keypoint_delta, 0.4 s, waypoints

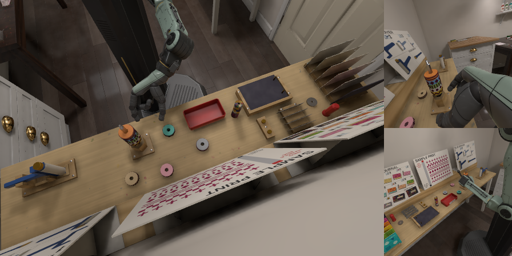R -179 613 282, 0 70 -71, -100 0 -1, 43, tips 19 13 149, 20 99 150, 8 52 89, -13 48 80. Base. Camera 740, -4 93 36, 100 4 0

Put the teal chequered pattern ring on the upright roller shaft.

R571579503464505497475504518t500500500i500500500m500500500r500500500
